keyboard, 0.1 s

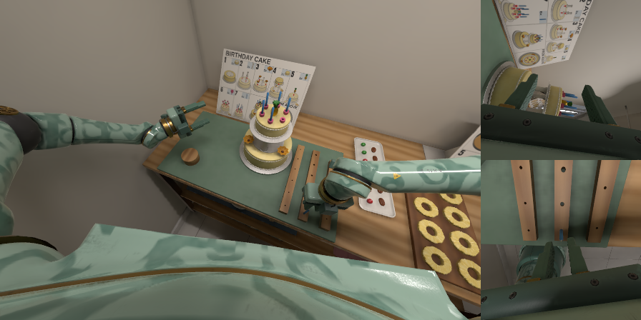R 228 508 148, -1 100 0, 99 1 -14, 22. L -138 419 478, 85 -1 53, -1 -100 0, 72. Base. Camera 614, 0 84 54, 100 0 0

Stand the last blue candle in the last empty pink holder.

-
